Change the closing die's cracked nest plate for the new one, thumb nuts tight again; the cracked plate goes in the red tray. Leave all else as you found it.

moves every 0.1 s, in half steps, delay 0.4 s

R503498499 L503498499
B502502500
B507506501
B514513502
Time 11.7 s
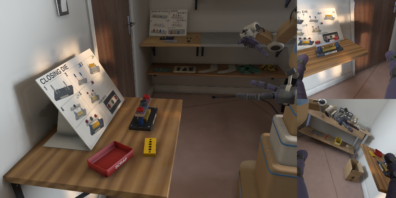C525 R627576548475507403411459520126t500426646i500574647e696587627 L583585443421507561561502579126t500575646i500426647e692591398

B520520502
B527526502
B533531503
R500498500 B540537504
B543541505
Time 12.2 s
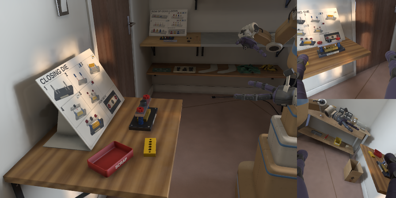C525 R621576545476507403411459519126t500426646i500574647e689588623 L577585440421507561561503579126t500575646i500426647e687591395

B547544505
B550547505
B552549506
B553550506
B552549505
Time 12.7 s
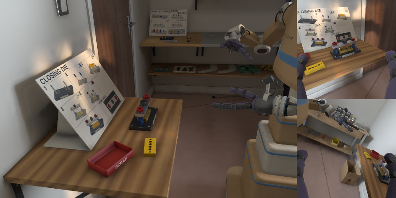C525 R595576530477507403410459518126t500426646i500574647e662587610 L553585424420507560560502580126t500575646i500426647e663591381

B550547505
B548546505
B546543505
B542540505
B537535504
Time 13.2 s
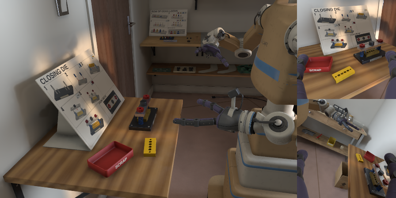C525 R564576512479507402410459516126t500426646i500574647e634587595 L524585406419507558559502581126t500575646i500426647e639591366

B531530503
B524523502
L505494504 B518517502
B511509501
hold
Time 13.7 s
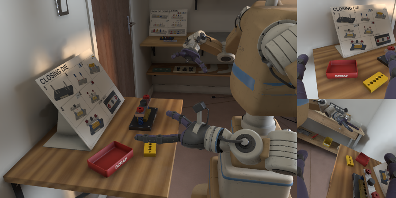C525 R536576494481507402410459515126t500426646i500574647e601587577 L498585387418507557557502582126t500575646i500426647e611591348

hold
hold
hold
hold
hold
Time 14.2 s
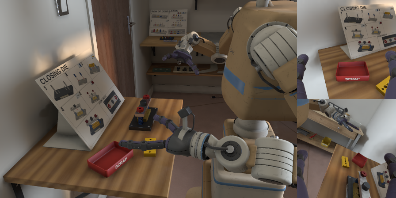C525 R531576491481507402410459514126t500426646i500574647e595587574 L493585384418507557557502582126t500575646i500426647e605591345

hold
R500498500504500502500t500508500i500492500 L498498504490500504500t500492500i500509500
R496500500510500502500t500512500i500488500 L494500508478502511500t500488500i500512500
R489500500516498502500t500511500i500489500 L487500516459506520500t500489500i500511500
R483500499524496505500t500509499i500490499 L481502520441508528500t500491500i500511500
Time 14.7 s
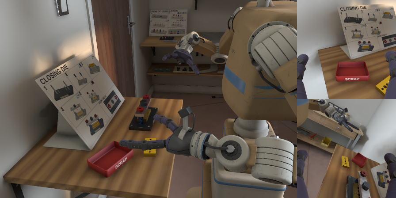C525 R530576491481507402410459515126t500426646i500574647e595587574 L493585384418507557557502582126t500575646i500426647e604591345

R477502499530496506500t500507500i500489500 L476504527425510534500t500493500i500511500
R477504499534496507500i500489500 L474504532417512539500i500511500
R475504498536496508500t500506500i500488500e431450510 L471504534412516541500t500495500i500511500
R475502498536494508500t500506500i500489500e431440510 L471504534412518540500t500494500i500511500
R475502498538494507500t500507500i500489500e430434506 L471504534410522541500t500493500i500511500
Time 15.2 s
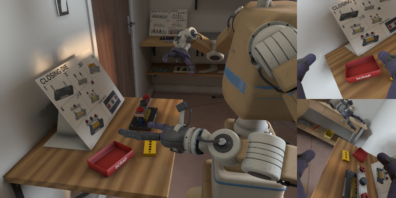C525 R527577491483523404411455505100t500441646i500557647e586582576 L488586389419514557556546569100t500559646i500443647e598593342

R475504498536494506500t500508500i500488500e432434498 L473504534410524541500t500492500i500511500
R475506498536494506500t500508500i500488500e432432492 L471504534412526541500t500492500i500512500
R475506498536492506500t500508500i500488500e433432485 L471504534412528540500t500492500i500512500
R475506498537492504500t500508500i500495500e434432477 L472504532413532538500t500492500i500506500
R473508498537490504500t500508500i500495500e437430470 L474504532416534537500t500492500i500505500
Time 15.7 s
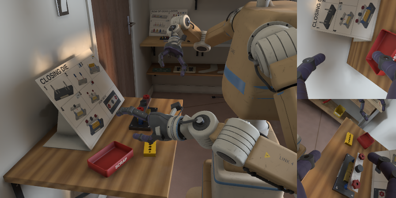C525 R520580491485551415414451486074t500450646i500541647e568568578 L480588398420527554533595502075t500550646i500459647e581595339

R473508498535490504500t500511500i500496500e441428465 L478502532416536537500t500489500i500504500
R473510498537490504500t500504500i500498500e444430457 L483500530416538537500t500489500
R473512498535490504500t500511498i500482495e448432453 L494498526416540535500t500490498i500517496
R471512497535488504500t500505500i500499500e452426448 L501496524416544535500t500496500i500501500
R471514497536488502500t500512498i500485496e460426440 L507496520420546532500
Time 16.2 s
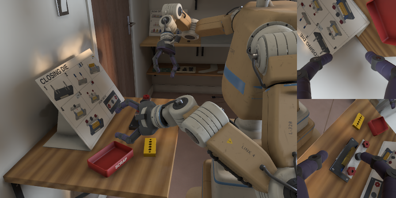C525 R512583491490575435418457463050t500463646i500530647e552550572 L473590407424539551488570429051t500537646i500470647e559592337

R471516497536488502500t500500501i500507502e461428432 L511492522419550534500e421432487
R471518497536488502500i500506501e466436425 L511492520420552532500e420410480
R470518499534488501500t500496501e470442416 L511494520422552531500e421400487
R470518499535488499500e473448407 L511494520423554529500e424402501
R470520499535486499500e477456398 L513494521426556528500e432410513
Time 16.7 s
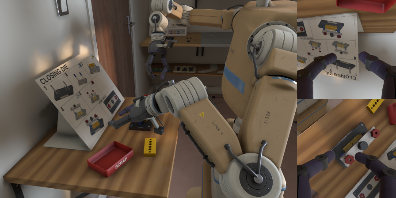C525 R504588491495592461423471443027t500475645i500519645e540532558 L473590413428551547444497418039t500529646i500473647e540580335

R473518498532488500500e485464401 L511492515439548522500e449428518
R477514497528490501500e491472407 L510494513452538517500e461446516
R486508498520492499500e497482429 L509494515462532514500e469454518
R492504499511496500500e499490454 L507494514465530512500e473458517
R497502501506498502500 L507494514463532511500e476458516
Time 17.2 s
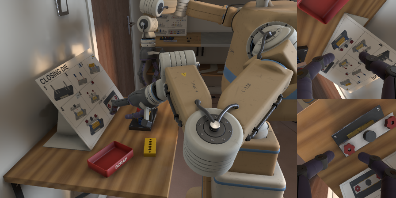C525 R495594491500599490431492428040t500471646i500527646e533519535 L475590417433561543426439472040t500529646i500472647e522557336

L508494512465532512500e482460517
L510494513465532512500e481458516
L508494512464532513500e481454520
L506494511465534512500e488454519
L508494512467534512500e489458515
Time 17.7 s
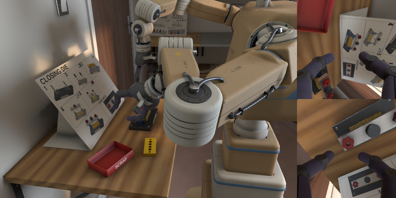C525 R492596491500600500434500425040t500471646i500528646e533516525 L476590419437567540433427516040t500529646i500472647e516545340

L508494512468534510500e488458514
L508494512468532510500e489458521
L506494511473528508500e492462518
L505496509480522507500e497468512
L506498507483518504500
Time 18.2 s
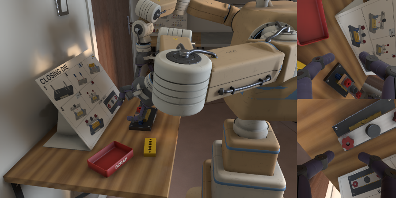C525 R493596491500600500434500425040t500471646i500528646e533516525 L478589422441571537453432556040t500529646i500472647e512534345

R502494501 L506494507485518505500
L506496507485518505500e495490511
R504498502 L506496507484518507500e498480510
L506496507484518507500e498482510
L506496507483518504500
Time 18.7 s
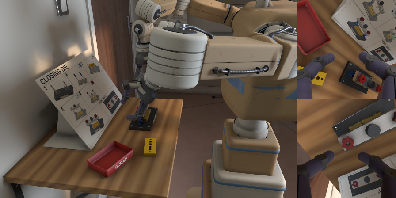C525 R492595491500600500434500425040t500471646i500528646e533516525 L478589424443574535469441575040t500529646i500472647e511526348

L504494506483518504500
L504496506485518505500
L506496507485518505500
L506496507485520505500
L506494507484520507500
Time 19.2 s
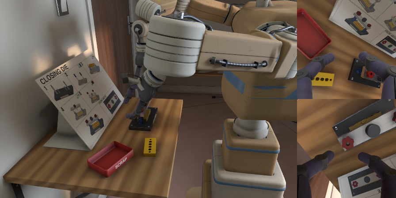C525 R492595491500600500434500425040t500471646i500528646e533516525 L479589425445577534485452586040t500529646i500472647e510522351

L506496507484518507500
L506496507485518505500e499484513
L504496506485518505500e502476512
L504496506488514504500
L505496504490512503500
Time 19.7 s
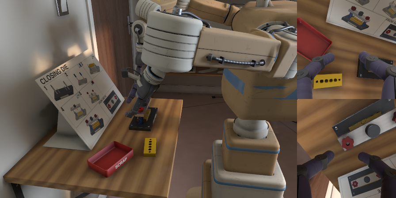C525 R492595491500600500434500425040t500471646i500528646e533516525 L480588426447578532503464593040t500529646i500472647e510521353

L505496504493510501500
L503496503493510501500
L503496503493510501500
L505496504493510501500
L505498504493510501500
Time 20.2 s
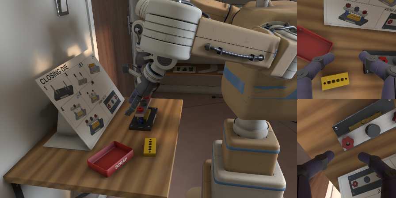C525 R492596491500600500434500425040t500471646i500528646e533516525 L480588427449580531518475595040t500529646i500472647e509517356

L505498504492510503500
L505496504492510503500
L505496504492510503500
L502496505493510501500
L503496503493508501500
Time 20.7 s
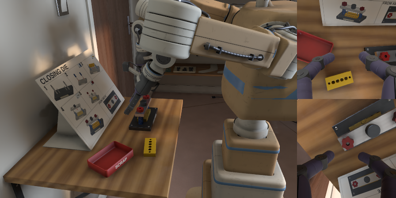C525 R492596491500600500434500425040t500471646i500528646e533516525 L481588428450581530527482594040t500529646i500472647e509516357

L505496504493508501500
L505498504492510503500
L504496506492510503500
L505496504493510501500
L505496504493510501500
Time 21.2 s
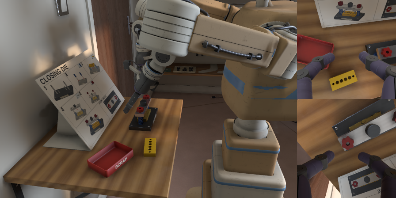C525 R492596491500600500434500425040t500471646i500528646e533516525 L481588428451582529535489593040t500529646i500472647e509515358

L503496503493510501500
L503496503493510501500
L505496504495510502500
L505496504495510502500
L503498503492510503500
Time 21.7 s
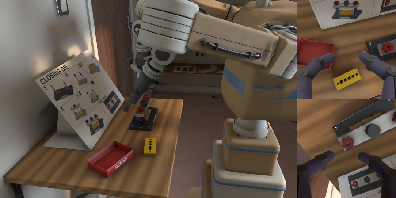C525 R492596491500600500434500425040t500471646i500528646e533516525 L481588429452583528543495590040t500529646i500472647e509515360

L503496503492510503500
L505496504493510501500
L505496504493512501500
L502498505493510501500
L504496506493510501500
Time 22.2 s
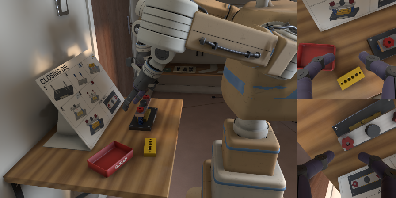C525 R492596491500600500434500425040t500471646i500528646e533516525 L482588429453584527552502585040t500529646i500472647e508514361

L505496504493510501500
hold
hold
hold
hold
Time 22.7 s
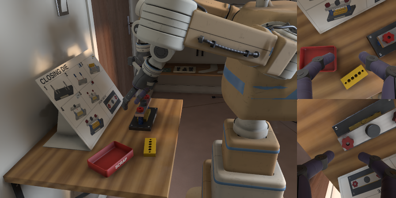C525 R492596491500600500434500425040t500471646i500528646e533516525 L482588430454585527559507580040t500529646i500472647e508514362

hold
R506498502 L506496502
L506494502
R506496502
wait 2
L504498502497504501500
L503498503495508502500
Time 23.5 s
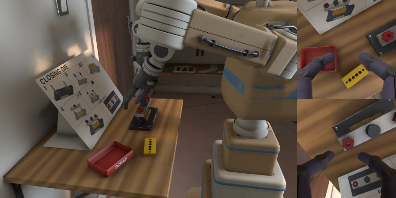C525 R493596491500600500434500425040t500471646i500528646e533516525 L482587430454585527561508579040t500529646i500472647e508513362

L503496503493510501500
L505496504493512501500e501492507
L505496504492514503500
L504496506490514503500e503486510
L504496506490514503500
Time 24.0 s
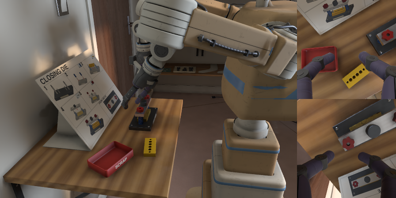C525 R493595491500600500434500425040t500471646i500528646e533516525 L482588431455585526563510577040t500529646i500472647e508513363

L504496506490516503500e503486510
L505496504490516503500
L505496504490514503500
L505498504490514503500
L504496506490516503500
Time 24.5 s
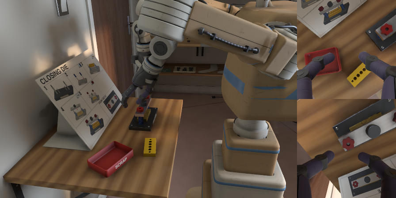C525 R493595491500600500434500425040t500471646i500528646e533516525 L483587431456586525572517567040t500529646i500472647e509509365

L504496506488518502500
R504498502 L504496506488520502500
L505496504493514501500
hold
hold
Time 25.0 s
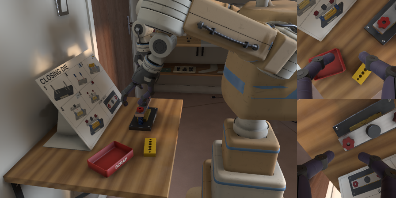C525 R493595491500600500434500425040t500471646i500528646e533516525 L483587432458587523580525554040t500529646i500472647e509508367

hold
R504500502500510500500
R502504501500524500500e501498492
R503512499500546500500e502494490
R503516497500566500500e502494490
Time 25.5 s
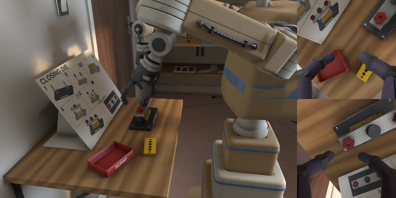C525 R493595491500600500434500425040t500471646i500528646e533516526 L484587433459588523584527546040t500529646i500472647e509508368

R503520497500584500500e502494490
R503524497500594500500e499506493
R503528497500594500500e493524497
R503528497499584502500
R503526499499550502500
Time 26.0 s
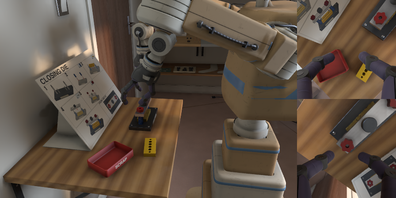C525 R493599490500600500411500455040t500471646i500528646e533515524 L484587433459588523584527547040t500529646i500472647e509508367

R504522502
R504516502500504500500
R504510502
hold
hold
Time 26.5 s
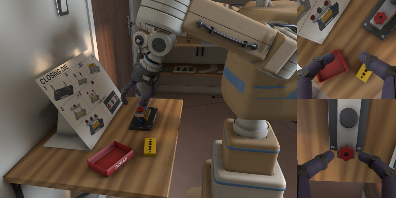C525 R493606489500600500402500519040t500471646i500528646e532519524 L484587433459588523584527547040t500529646i500472647e509508368

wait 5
Rt500511500i500489500
Rt500508498i500489497
Rt500504500i500497500
Rt500503499i500497499
Rt500515495i500480493
